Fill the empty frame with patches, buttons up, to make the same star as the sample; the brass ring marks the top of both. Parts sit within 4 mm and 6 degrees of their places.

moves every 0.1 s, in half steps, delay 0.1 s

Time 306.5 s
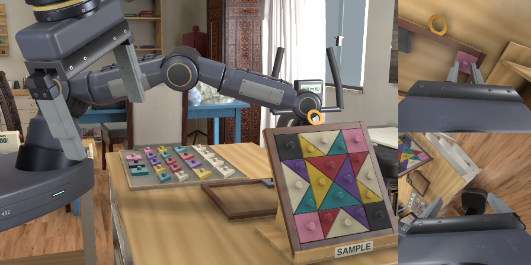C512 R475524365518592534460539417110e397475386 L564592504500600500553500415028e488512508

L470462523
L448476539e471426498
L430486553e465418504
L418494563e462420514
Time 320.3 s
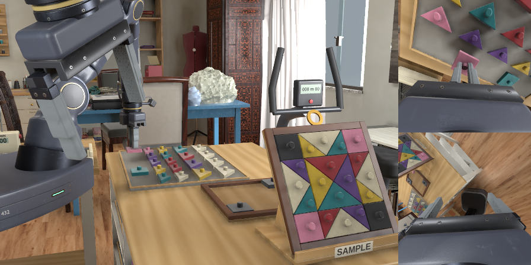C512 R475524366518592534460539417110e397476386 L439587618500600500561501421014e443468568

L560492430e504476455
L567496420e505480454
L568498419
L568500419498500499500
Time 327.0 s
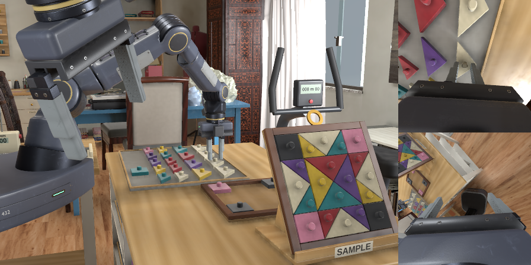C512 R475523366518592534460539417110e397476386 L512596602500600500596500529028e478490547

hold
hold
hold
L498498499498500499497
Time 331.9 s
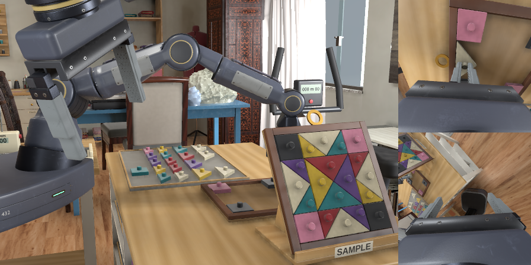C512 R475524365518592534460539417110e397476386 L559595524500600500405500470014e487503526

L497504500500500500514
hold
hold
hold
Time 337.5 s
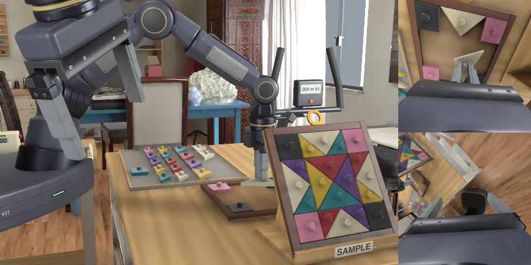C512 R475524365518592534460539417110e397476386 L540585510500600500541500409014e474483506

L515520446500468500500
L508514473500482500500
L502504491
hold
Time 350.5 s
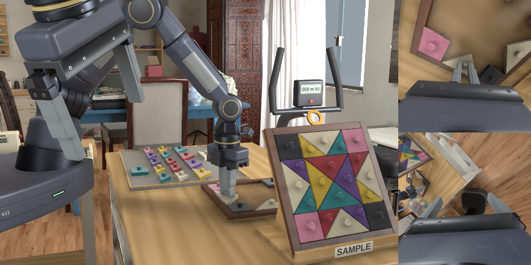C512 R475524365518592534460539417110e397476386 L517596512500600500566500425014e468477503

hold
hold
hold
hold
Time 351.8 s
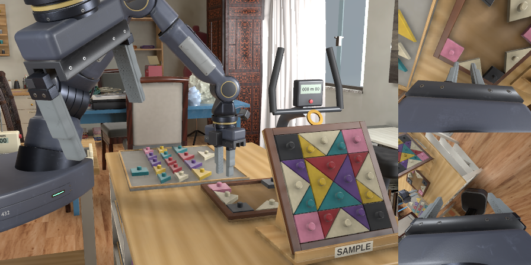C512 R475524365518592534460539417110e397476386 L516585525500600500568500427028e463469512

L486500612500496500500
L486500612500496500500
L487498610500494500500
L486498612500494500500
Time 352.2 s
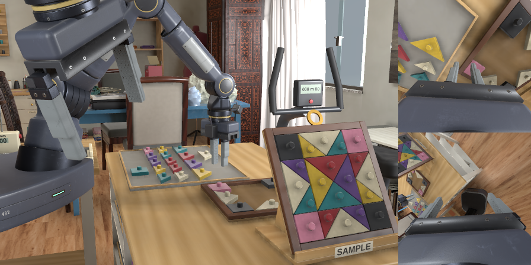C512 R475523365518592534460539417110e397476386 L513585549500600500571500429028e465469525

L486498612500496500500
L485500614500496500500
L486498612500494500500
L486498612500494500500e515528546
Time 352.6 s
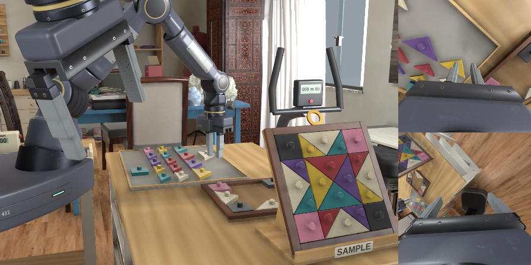C512 R475523366518592534460539417110e397476386 L510585574500600500573500432028e466472538

L486498609501494498500
L486500609
L486498612500496500500
L487500610500494500500
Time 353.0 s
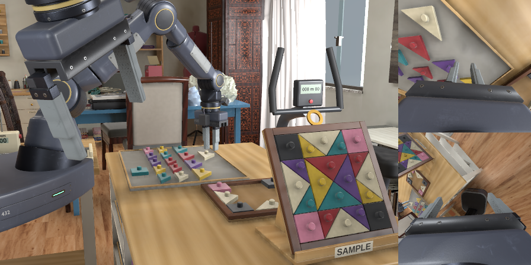C512 R475524366518592534460539417110e397476386 L507585602500600500576500435028e470481553

L487502608503494500500
L487508598503496500500
L490518577500496500500
L491524556
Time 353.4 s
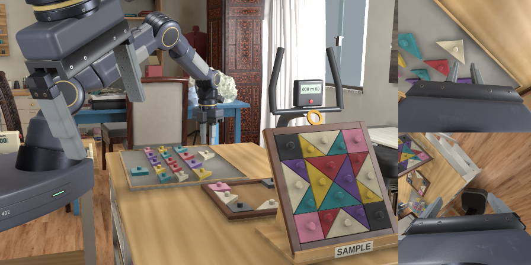C512 R475523366518592534460539417110e397476386 L505586622500600500578500438028e471489562

L494518531
hold
hold
hold
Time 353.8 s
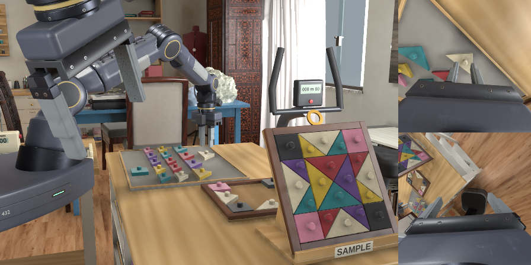C512 R475523366518592534460539417110e397476386 L504590630500600500579500439028e471495568

hold
hold
L497496498
hold
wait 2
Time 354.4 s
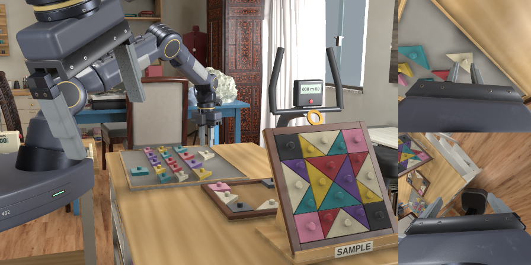C512 R475523366518592534460539417110e397476386 L504590629500600500579500439028e471495568

L498516499
L498532499
L497532500
L497520500501500498485
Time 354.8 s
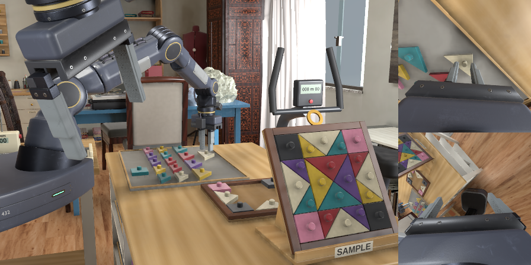C512 R475523366518592534460539417110e397476386 L504594629500600500579500439028e472497569

L498508499
hold
hold
L498494499500500500497
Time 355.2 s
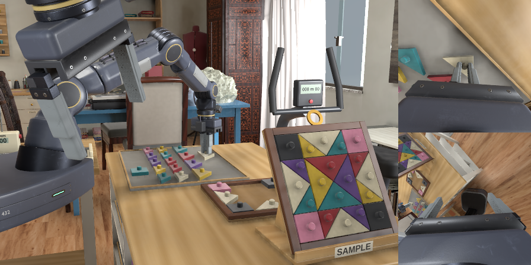C512 R475523366518592534460539417110e397476386 L504596629500600500579500439014e472498569

L498470499
L498446496
L502446484500508500500
L508462466500520500500
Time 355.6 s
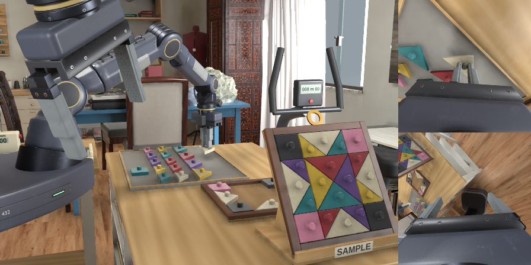C512 R475523366518592534460539417110e397476386 L504589629500600500579500438014e471495568

L516476439500532500500
L522486417500542500500
L528494403500548500500e504464448
L531498396500552500500
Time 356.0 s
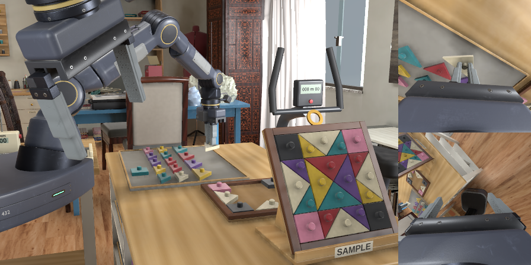C512 R475524366518592534460539417110e397476386 L509585614500600500559500419014e470486561

L532498391499554502500
L530496393499552502500
L532498391500552500500
L533498390498554499500
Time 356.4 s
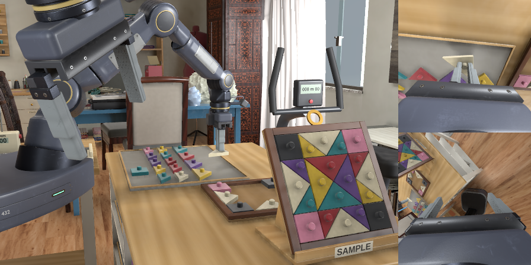C512 R475523366518592534460539417110e397476386 L516585590500600500523500403014e470479550

L532498391498554499500
L530498393500552500500
L531498388500554500500
L532498391500554500500
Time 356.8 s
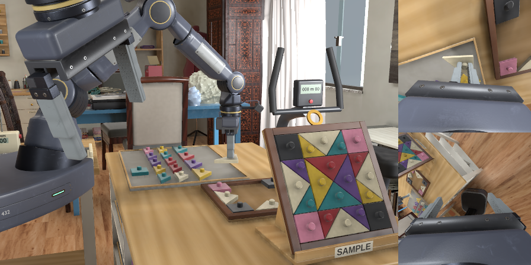C512 R475523366518592534460539417110e397476386 L524585566500600500482500402014e469476541

L531502396500552500500
L529506404500548500500
L523514422498538499500
L515518444498526499500
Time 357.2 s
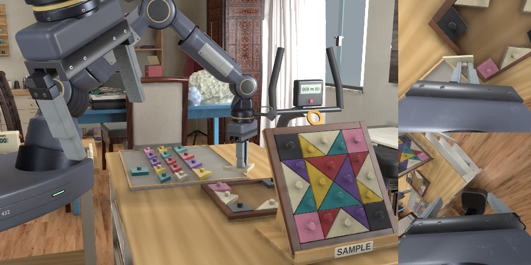C512 R475524365518592534460539417110e397476386 L531586544500600500446500416014e471476533

L506512472500514500500
hold
hold
hold
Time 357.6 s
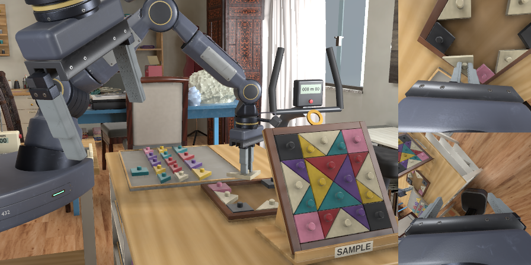C512 R475524366518592534460539417110e397476386 L532588539500600500439500421014e473478531

L499500502
L499502502
L499514502
L499526502500498500500
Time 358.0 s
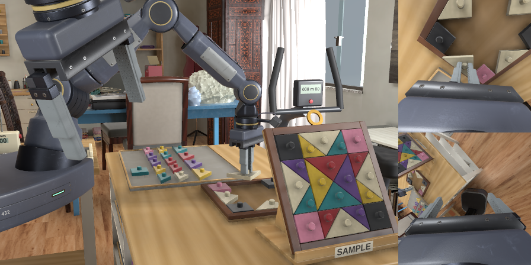C512 R475524365518592534460539417110e397476386 L532589539500600500439500421014e473478531

L499528502
L499522502
L497514500
L498508503
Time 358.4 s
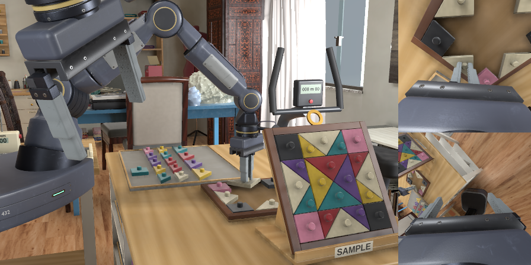C512 R475524365518592534460539417110e397476386 L532595539500600500440500420014e476482531

L498506503
L499504502500500500514
hold
hold
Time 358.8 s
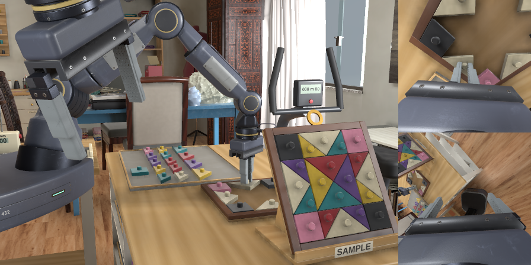C512 R475523365518592534460539417110e397476386 L532596540500600500440500420018e477483531

hold
L497494500
L497470500
L496446502
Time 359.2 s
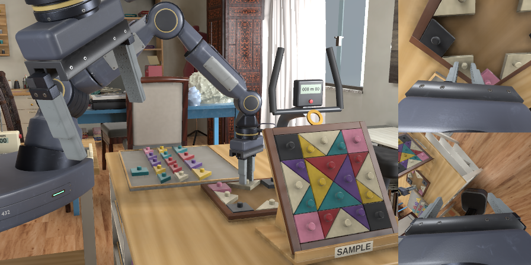C512 R475524366518592534460539417110e397476386 L532596540500600500440500420028e477483531

L489446514e477470500
L478464529
L464478551
L451488576
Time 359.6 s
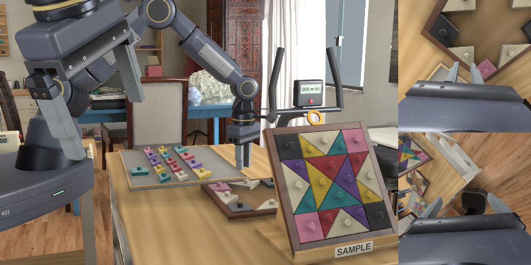C512 R475524365518592534460539417110e397475386 L529586544500600500440500420028e472476532

L441494588
L436496595
L436498595
L436498595
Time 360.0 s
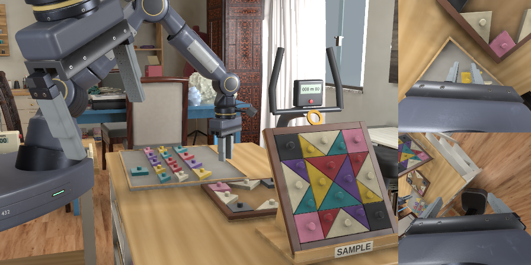C512 R475523366518592534460539417110e397476386 L515585566500600500440500420028e464471545

L436498595
L435498596
L438500593
L436498595
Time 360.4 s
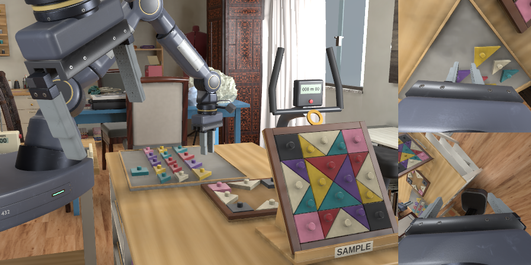C512 R475523366518592534460539417110e397476386 L503585584500600500440500420028e459470552

L435498596
L436498595
L436498595500502500500
L435498596e490518537
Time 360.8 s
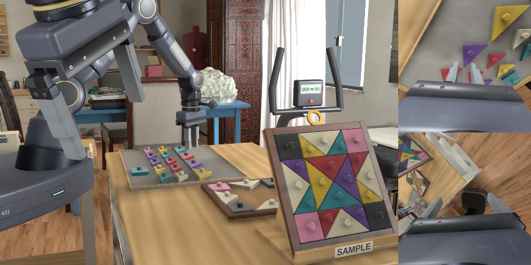C512 R475523366518592534460539417110e397476386 L490585605500600500440500420028e454471561

L435498596
L435498594
L436500592
L436500595
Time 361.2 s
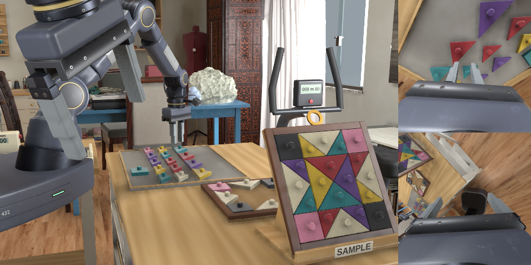C512 R475523366518592534460539417110e397476386 L474585629500600499439500421028e451477573

L440504590
L443508582
L452518567
L467524548
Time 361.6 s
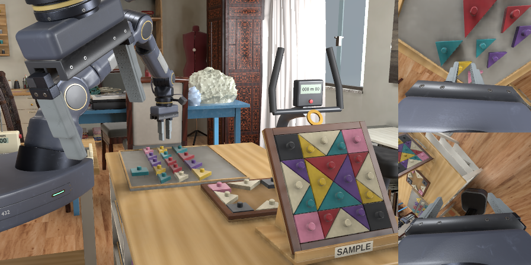C512 R475523366518592534460539417110e397476386 L463587646500600499439500421028e448483582

L483516522
hold
L498498499
hold
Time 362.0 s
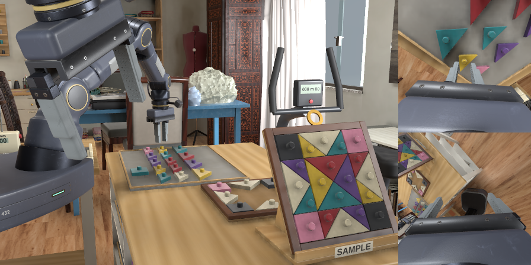C512 R475524366518592534460539417110e397476386 L460590650500600500439500421028e447488586

L497502500
L497516500
L497532500
L497530500
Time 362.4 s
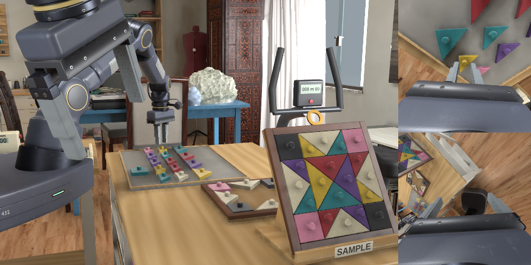C512 R475524366518592534460539417110e397476386 L460592650500600500439500421028e447489587

L498520499500500500485
L498508499
hold
hold
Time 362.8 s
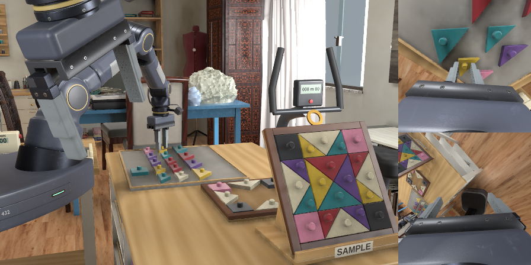C512 R475523366518592534460539417110e397476386 L460597650500600500439500421028e448492588

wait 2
L498498499500500500497
hold
L497494500
L497470500
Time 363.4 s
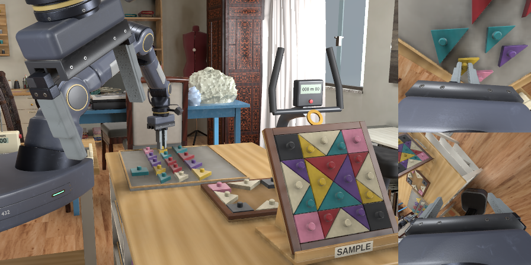C512 R475523366518592534460539417110e397476386 L460597650500600500439500421014e448492588

L500446497
L508446486500490500500
L519462472500480500500
L538478449500470500500
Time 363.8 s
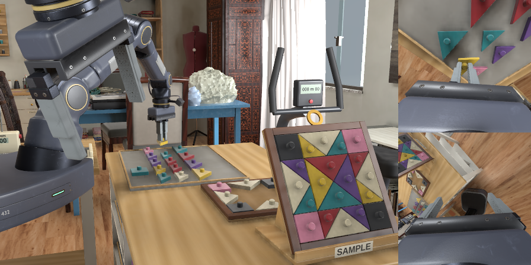C512 R475523366518592534460539417110e397476386 L462587648500600500443500418014e447487585

L554488428500460500500
L564494415500452500500
L568496409500448500500e536474439
L568498409500448500500
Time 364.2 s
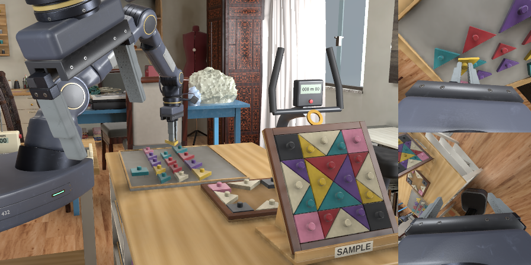C512 R475524366518592534460539417110e397476386 L475585632500600500472500404014e452480575

L570498407500446500500
L571498406500446500500
L571498406498446499500
L570498407498446499500
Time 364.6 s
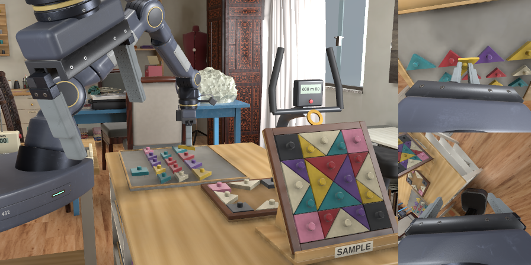C512 R475524366518592534460539417110e397476386 L490585612500600500512500401014e459475562

L570500407500446500500
L571500406500446500500
L570498407500446500500e534506431
L571498406500446500500
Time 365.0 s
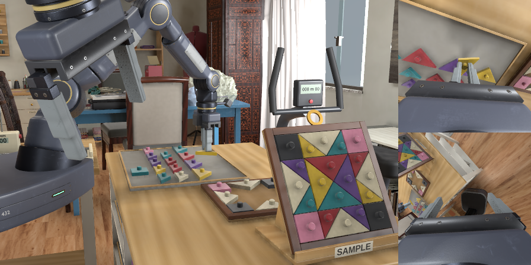C512 R475524366518592534460539417110e397476386 L506585591500600500551500414014e465475550

L571498408498446499500
L570498410498446499500
L568498409501448498500
L570498407500448500500
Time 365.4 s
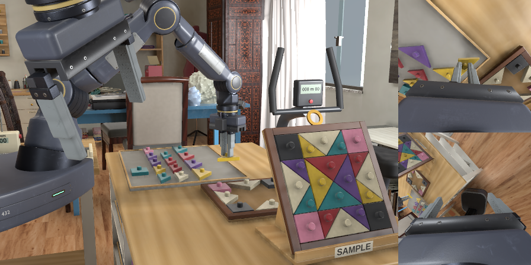C512 R475523366518592534460539417110e397476386 L524585568500600500583500445014e474479531

L571498406500446500500
L570498407500446500500
L570498407500446497500
L568502413500448497500
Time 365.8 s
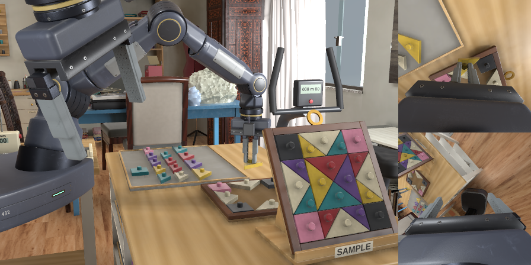C512 R475524365518592534460539417110e397476386 L540585548500600500598500482014e479487517

L563506420500452500500
L548516436500462500500e523556462
L533520452498474499500
L518512476500486497500
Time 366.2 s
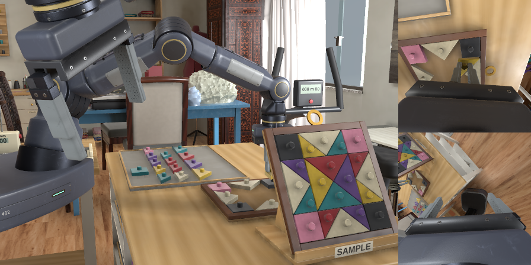C512 R475524365518592534460539417110e397476386 L551588534499600500600501510014e483496510

L504502495
hold
hold
hold
hold
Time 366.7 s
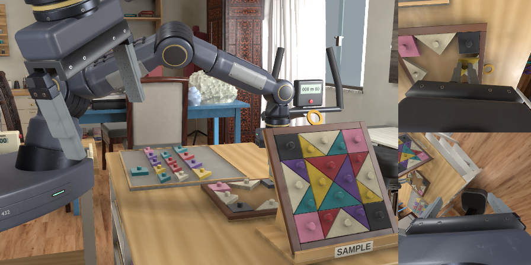C512 R475524365518592534460539417110e397475386 L552589532500600500599500513014e484498509

L498498503
hold
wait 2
L497514500
L497528500500498500500
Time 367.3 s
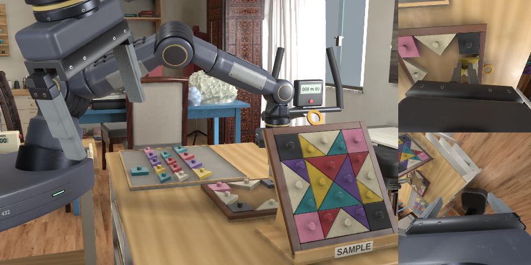C512 R475524365518592534460539417110e397475386 L552589532500600500599500513014e484499509

L498530499
L500520500500500500500
L500514503
L502510504
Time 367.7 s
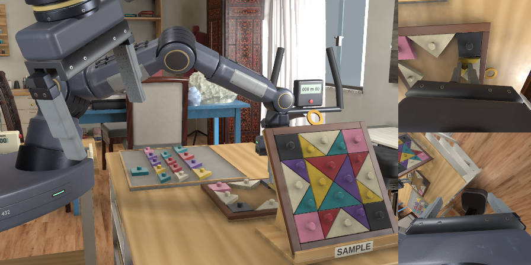C512 R475524365518592534460539417110e397475386 L552595532500600500599500514014e485502509

L500506503
L499502502500500500514
hold
hold
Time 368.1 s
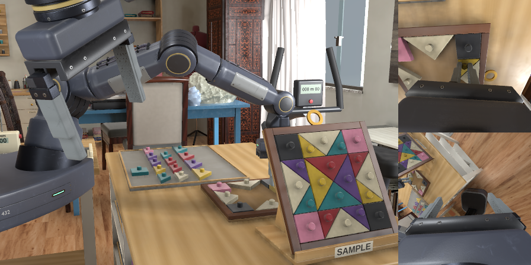C512 R475524365518592534460539417110e397475386 L553596533500600500599500514014e486503510

hold
hold
hold
L498494499
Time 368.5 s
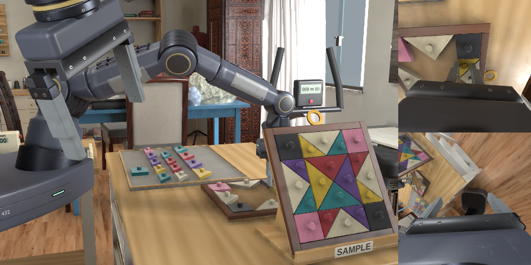C512 R475524365518592534460539417110e397475386 L553596533500600500599500514028e486503510

L498472499
L496448502
L484446505
L467462510
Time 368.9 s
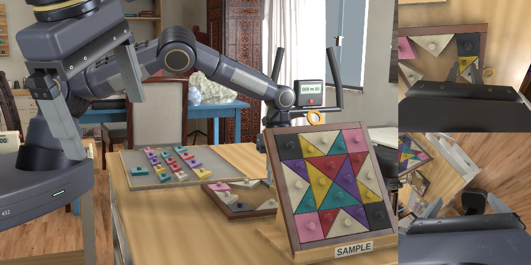C512 R475524365518592534460539417110e397475386 L553591533500600500599500514028e485500510

L445478516
L422486524
L406492529e462440494
L402496531e461446498
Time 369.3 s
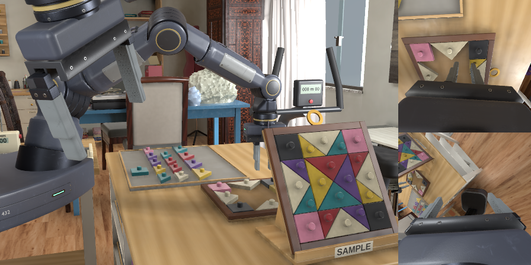C512 R475524365518592534460539417110e397475386 L542585536500600500599500514028e478488509

L399498532
L399500532
L400500530
L400498530
